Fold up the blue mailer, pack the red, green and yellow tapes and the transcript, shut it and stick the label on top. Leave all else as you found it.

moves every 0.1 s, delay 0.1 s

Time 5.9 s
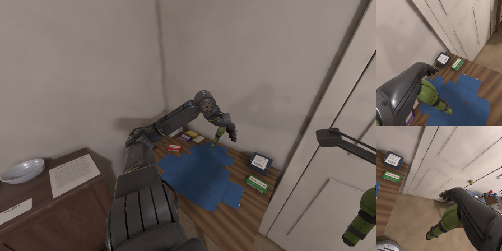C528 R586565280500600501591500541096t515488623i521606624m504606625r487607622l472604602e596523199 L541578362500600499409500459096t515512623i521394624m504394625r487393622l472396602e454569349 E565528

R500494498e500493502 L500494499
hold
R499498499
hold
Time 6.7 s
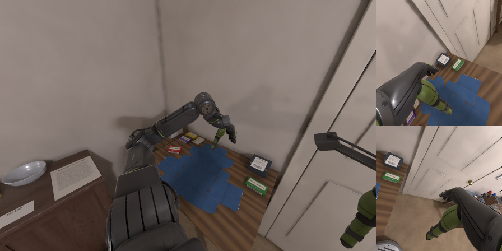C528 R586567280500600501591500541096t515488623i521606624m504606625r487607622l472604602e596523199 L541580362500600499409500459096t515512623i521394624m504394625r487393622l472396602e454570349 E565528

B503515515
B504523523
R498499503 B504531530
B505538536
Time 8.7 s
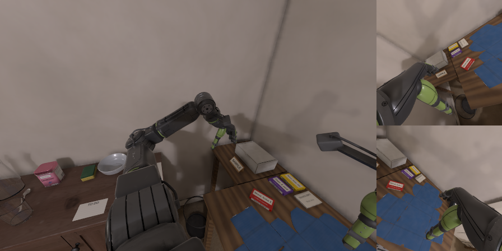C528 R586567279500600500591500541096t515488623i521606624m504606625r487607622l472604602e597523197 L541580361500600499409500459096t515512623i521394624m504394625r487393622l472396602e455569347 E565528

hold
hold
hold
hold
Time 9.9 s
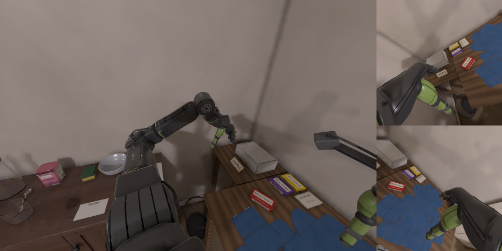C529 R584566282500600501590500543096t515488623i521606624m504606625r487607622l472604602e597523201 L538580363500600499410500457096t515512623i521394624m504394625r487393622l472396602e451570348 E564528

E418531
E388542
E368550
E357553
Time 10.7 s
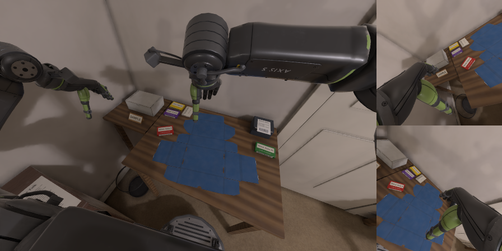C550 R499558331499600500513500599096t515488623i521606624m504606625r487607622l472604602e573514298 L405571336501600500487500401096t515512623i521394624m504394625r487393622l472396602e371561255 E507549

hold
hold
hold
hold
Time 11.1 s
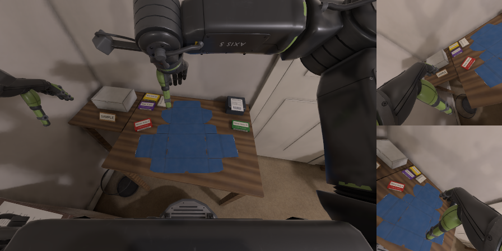C553 R486557331499600500501500600096t515488623i521606624m504606625r487607622l472604602e564513307 L393570325501600500499500400096t515512623i521394624m504394625r487393622l472396602e369560240 E500552

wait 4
R501501497499500501500
R500503495496499501500
R499505492494499502500
R498507490491499504500e502503501
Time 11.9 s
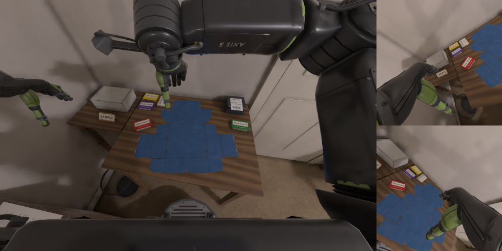C553 R486558330499600498500502600096t515488623i521606624m504606625r487607622l472604602e565514307 L393570325501600500499500400096t515512623i521394624m504394625r487393622l472396602e369560240 E500552

R498509487489498505500e504503501
R497509484487497505500e505506502
R496509480485497507500e505509503
R494509477482498508500e506510503
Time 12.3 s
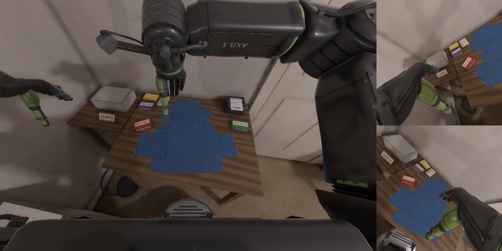C553 R484562324492598481496519598096t515488623i521606624m504606625r487607622l472604602e567516308 L393570325501600500499500400096t515512623i521394624m504394625r487393622l472396602e369560240 E500552

R493507475480498510500e507511503
R492504473478499511500e509513503
R492500471477499513500e509514503
R491495470475500514500e510516503
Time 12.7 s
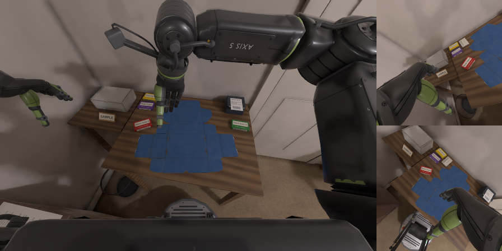C553 R480565311478583449488549586096t515488623i521606624m504606625r487607622l472604602e571522309 L393570325501600500499500400096t515512623i521394624m504394625r487393622l472396602e369560240 E500552

R490489470473500516500e511515502
R489483473472502517500e511517502
R490477476470504518500e510519502
R490470481469505519500e511519501
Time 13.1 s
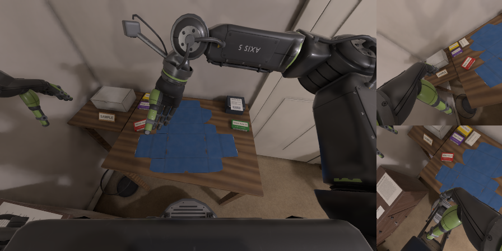C553 R474560299462554424475573564096t515488623i521606624m504606625r487607622l472604602e575528310 L393570325501600500499500400096t515512623i521394624m504394625r487393622l472396602e369560240 E500552

R491463488468507520500e512520500
R491459497466510521500e513521499
R492456506465512521500e512524499
R491455518463516522500e510528499
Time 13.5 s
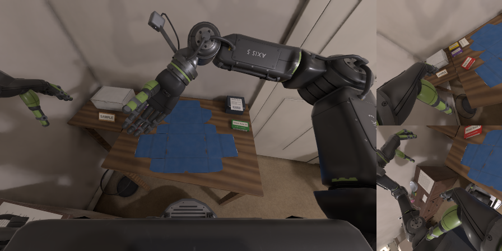C553 R468539294443490418452585523096t515488623i521606624m504606625r487607622l472604602e582539310 L393570325501600500499500400096t515512623i521394624m504394625r487393622l472396602e369560240 E500552

R490458530461519521500e506528500
R489469538462521518500e500530500
R487482541466522515500e494530501
R485494539469522511500
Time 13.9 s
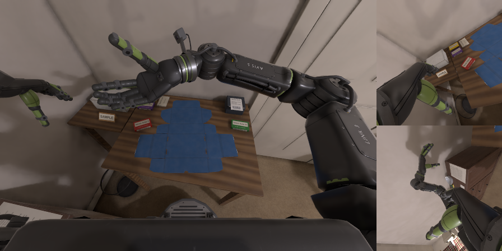C553 R463521310436435459430572495096t515488623i521606624m504606625r487607622l472604602e583551310 L393570325501600500499500400096t515512623i521394624m504394625r487393622l472396602e369560240 E500552

R485504534472521506500
R487511531474520504500
R488519528474519502500
R491525526473518500500
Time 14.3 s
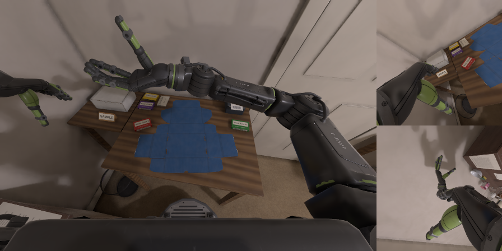C553 R457522326438422504422562491096t515488623i521606624m504606625r487607622l472604602e579561310 L393570325501600500499500400096t515512623i521394624m504394625r487393622l472396602e369560240 E500552

R495532526472518498500e484526496
R500540528469518496500e486526495
R507551530464517495500e490525493
R516566532456518494500e495523492
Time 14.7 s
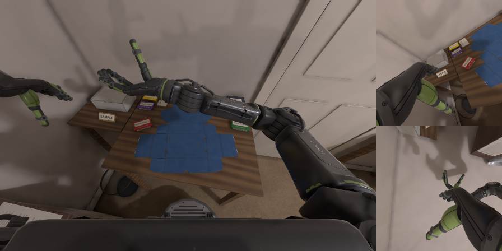C553 R455541343445441559420558484096t515488623i521606624m504606625r487607622l472604602e572575307 L393570325501600500499500400096t515512623i521394624m504394625r487393622l472396602e369560240 E500552

R527579531449519494500e502519491
R536586525447518495500e508516490
R541580517450518498500e513511491
R542570508454518500500
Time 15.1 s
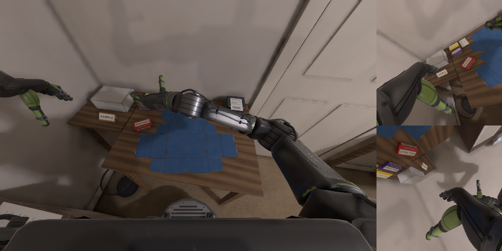C553 R469579357464505593417545466096t515488623i521606624m504606625r487607622l472604602e576583303 L393570325501600500499500400096t515512623i521394624m504394625r487393622l472396602e369560240 E500552

R541561502456518501500
R538550497461517502500e514502494
R537543493464516502500e515499495
R534536490467516502500e514500494
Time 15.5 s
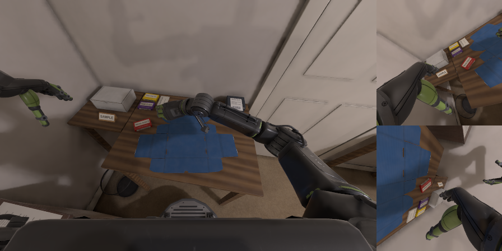C553 R485605357485557581408523467096t515488623i521606624m504606625r487607622l472604602e581585300 L393570325501600500499500400096t515512623i521394624m504394625r487393622l472396602e369560240 E500552

R530529488470515502500e512501494
R526523488474514502500e511501495
R523518489478513502500e510501495
R519514489481511502500e508501495
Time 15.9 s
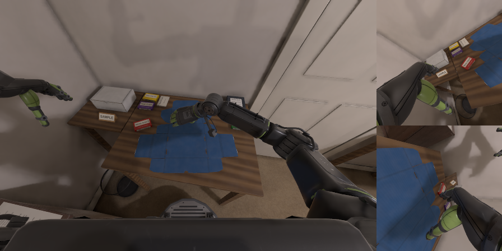C553 R499621351498589545401506484096t515488623i521606624m504606625r487607622l472604602e588585296 L393570325501600500499500400096t515512623i521394624m504394625r487393622l472396602e369560240 E500552

R517510490483509502500e507499496
R513508491486508501500e506499497
R510505493490506501500
R507503495493504501500
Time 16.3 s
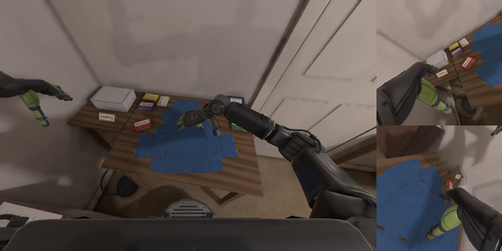C553 R506626346500597523400501497096t515488623i521606624m504606625r487607622l472604602e591585295 L393570325501600500499500400096t515512623i521394624m504394625r487393622l472396602e369560240 E500552

R504500497496502500500
R502500498
R501499499500500500500
hold
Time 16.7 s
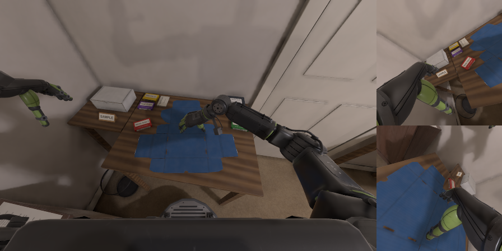C553 R507627345500599517400500500096t515488623i521606624m504606625r487607622l472604602e591585294 L393570325501600500499500400096t515512623i521394624m504394625r487393622l472396602e369560240 E500552

hold
hold
hold
R502498498
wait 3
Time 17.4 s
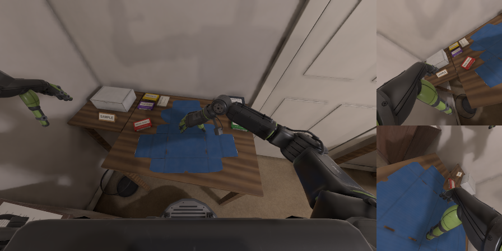C553 R508627344500598517400500500096t515488623i521606624m504606625r487607622l472604602e592585294 L393570325501600500499500400096t515512623i521394624m504394625r487393622l472396602e369560240 E500552

L501500499
L501505500
L501516501499500501500
L503529501497500501500e504517501
L505541501497500501500e507526500
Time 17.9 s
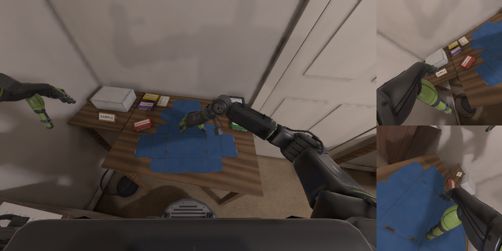C553 R508627344500598517400500500096t515488623i521606624m504606625r487607622l472604602e592585294 L393578325500600497499497400096t515512623i521394624m504394625r487393622l472396602e369565240 E500552

L509552501497501502500e510532498
L516561499496502503500e513537498
L524567497496503503500e518542497
L533569494497505502500e523545495
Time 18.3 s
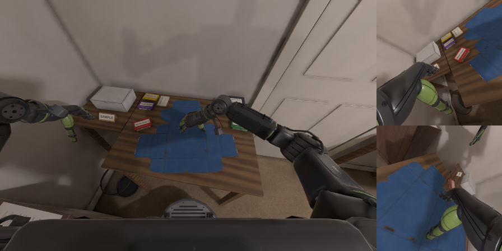C553 R508627344500598517400500500096t515488623i521606624m504606625r487607622l472604602e592585294 L398600325497600492498492400096t515512623i521394624m504394625r487393622l472396602e373576239 E500552

L543568491498507502500e528546492
L553564487499508501500e532546491
L562556485501510500500e537544489
L568545484503510500500e540541488
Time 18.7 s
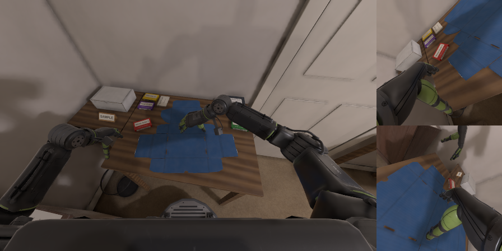C553 R508627344500598517400500500096t515488623i521606624m504606625r487607622l472604602e592585294 L419630321495599490487489401096t515512623i521394624m504394625r487393622l472396602e385596236 E500552

L571534484505510499500e543536487
L572523484506510497500e544531486
L570512485507509496500e543525487
L566503486507507496500e540521488
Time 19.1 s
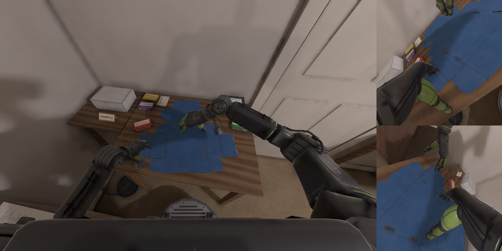C553 R507627344500598517400500500096t515488623i521606624m504606625r487607622l472604602e591585294 L450644314497600498472497404096t515512623i521394624m504394625r487393622l472396602e404613230 E500552

L557496488508506496500e536516490
L547492490507505496500e531512490
L537490492506504496500e525508493
L527491494505502497500e518505495
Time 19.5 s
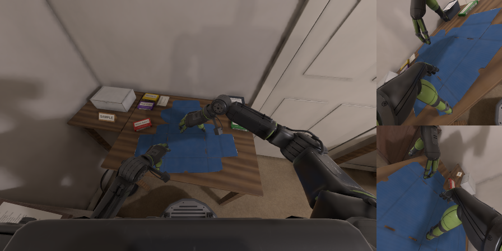C553 R507627345500598517400500500096t515488623i521606624m504606625r487607622l472604602e591585295 L474641310503600509464510407096t515512623i521394624m504394625r487393622l472396602e420620225 E500552

L515494497503501498500e511502497
L506497498
hold
hold
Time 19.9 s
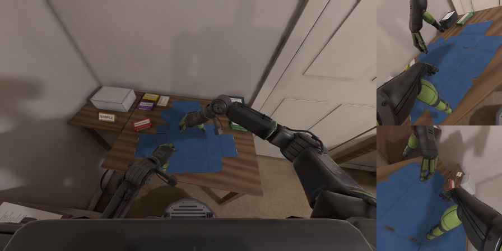C553 R507627345500598517400500500096t515488623i521606624m504606625r487607622l472604602e591585295 L480639309505599513463514408096t515512623i521394624m504394625r487393622l472396602e425622223 E500552

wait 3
L499498499
hold
hold
L500499499
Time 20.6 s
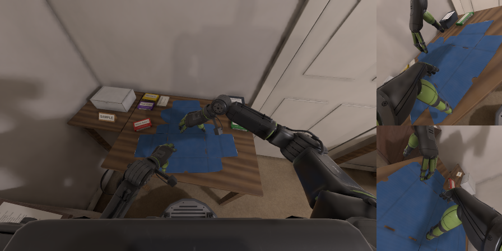C553 R507627345500598517400500500096t515488623i521606624m504606625r487607622l472604602e591585295 L479639309505599513463514408096t515512623i521394624m504394625r487393622l472396602e425622223 E500552

Li499500500m500504500
Li498500500m500524497r500516501l500505502
Li496500500m501550480r500543492l502529507
Li495500500m502554456r502562465l506558491
Lm502533457r503547448l507558463
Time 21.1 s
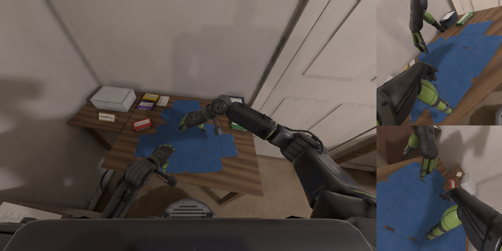C553 R507627345500598517400500500096t515488623i521606624m504606625r487607622l472604602e591585295 L479639309505599513463514408077t515512623i517394624m505445604r488440611l474430608e425622223 E500552

Lm501511475l505531455
Lm500503493r501503481l501506468
Lm500501495
Lt500497501i500503501r500499496l500500495
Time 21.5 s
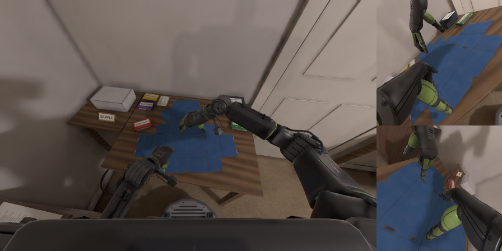C553 R507627345500598517400500500096t515488623i521606624m504606625r487607622l472604602e591585295 L479639309505599513463514408071t515512623i515396624m506456578r490461570l479461563e425622223 E500552

L500502497t500488501i500512501
L501506494t500489501i500512501
L501508493t500489499i500511496
L501508493t500491495i500510488
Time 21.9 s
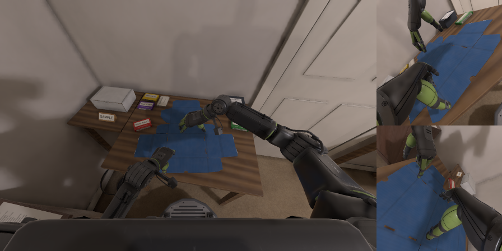C553 R507627345500598517400500500096t515488623i521606624m504606625r487607622l472604602e591585295 L480642307505599513463514408052t515500624i515410625m506456574r490460567l478461559e425621221 E500552

L500508493t500489489i501511483
R500500499t500503501i500497501m500496500r500497500l500498501 L500508493t500489484i499503492
R500518501t500506502m500498500r500495500l500497502 L501508493t500495491i500502494
R500540502t500502501i500498501m500498500r500498500l500499501 L501508494t500498496i500501498
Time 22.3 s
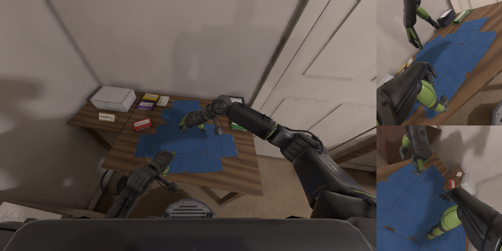C553 R507630345500598517400500500096t515490624i521603625m504604625r488604622l472603603e591586294 L480645305505599513463514408034t516486610i515420611m506456574r490460567l478461559e424620217 E500552

R500551502t500508502i500495501m500497500r500498500l500498501 L500509496t500497502i501506497m500500499r500500498l500500499
R500551503t500519503i500488502m500493500 L500510497t500499500i500501500m500501500r500500499l501500500
R500539502t500502500i500501499m500499500 L500510498t500496499i501503499m500500499r500500499l501500499
R500523499t500507501i500502500m500498501 L500510499t500500497i500498500m500500501r500500501l500500501
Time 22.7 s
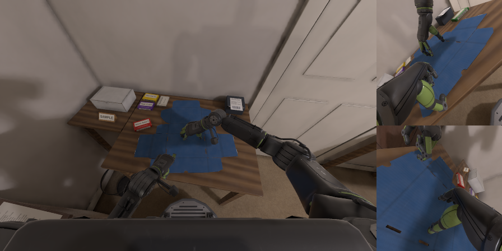C553 R507651346500599517400500500077t515504627i521592628m504599625r488602622l472598605e586594291 L480650304505599513463514408029t516484610i516423609m506457574r490460565l479461559e424619215 E500552

R500514499t500489498i500509498m500502500 L500509500
R500512499i500506498 L500509500
R501513498t500491498i500507498 L499506500t500501499
R504512499t501493498i501506498
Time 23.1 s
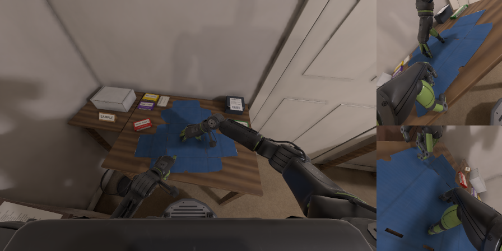C552 R506654347499598518400499500088t514496625i520598626m504601625r488602622l472598605e585596291 L480654304505599513463514408031t516485608i516422609m506456575r490460566l478461560e424619215 E500552

R504512499499500499500t501501500i501503499m500499500
Rt501507501i501500500m500497500 L501500502
Rt501509502i501499500
R504513499t501507501i501500500 L500505502
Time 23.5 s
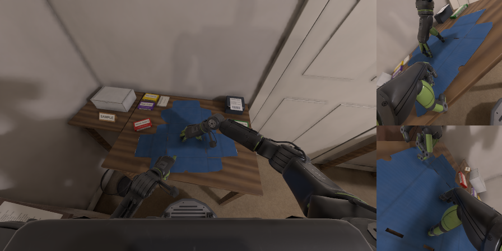C552 R506654347499598518400499500088t513495625i520599626m504599625r488602622l472599605e585596291 L480654304505599513463514408031t516485607i516422609m506456575r490460566l478461560e424619215 E500552

R504515500t502504501i501501500m500500501 L500512503
Rt502502500m500501500 L500510502
R504516499t501501501i501502500 L500504502
Ri501502499
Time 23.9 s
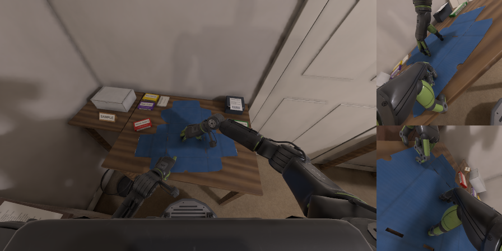C552 R506654348499598518400499500089t514495625i520599626m504600625r488602622l472599605e584596291 L480657305505599513463514408031t515485607i516422609m506456575r490460566l478461560e424619215 E500552

Rt501500500
Rt501501500
Rt502504501i501502500m500499500 L500501504
Rt502504501 L500501507
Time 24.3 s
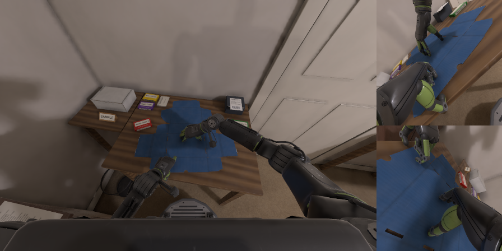C552 R506654348499598518400499500089t513494625i520598627m504600625r488602622l472599605e584596291 L480657305505599513463514408031t516485607i516422609m506456575r490460566l478461560e424619216 E500552

Rt501502501i501503499m500500501 L500501509
Rm500501500 L499501509
Rt501500500 L499501507
Rt502501500 L499501505m500500499
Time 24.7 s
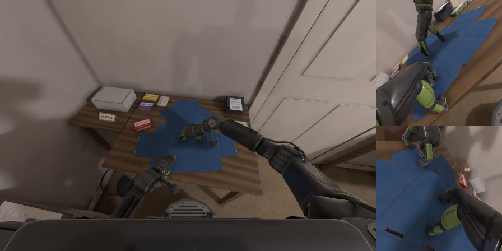C552 R506654348498598518400498500089t513496625i520599626m504600625r488602622l472599605e584596292 L480657308505599513463514408032t517486608i516422609m506456575r490460566l478461560e424620219 E500552

Rt502503501i501500500m500499500 Lt499498500
Rt502502500i501501500
Rt502500500i501502500m500501500
Rm500501500 L500497503506500498500t498497500
Rt502499500 L500492502513500495500
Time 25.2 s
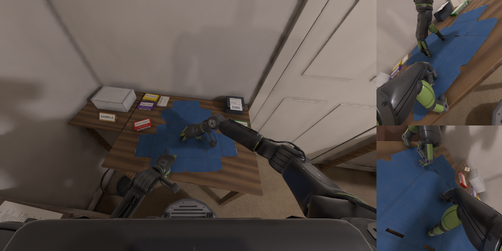C552 R506654348499598518400499500090t513495625i520599626m504600625r488602622l472599605e584596292 L480657308505599514463515408032t517486608i516422609m506456574r490460566l478461560e424620217 E500552

Rt502500500 L500488502517501493500
Rt502502501i501501500 L500485501518501493500t498496499
Rt502503501m500499500 L500484503512500495500t498496498
L501485506505500498500
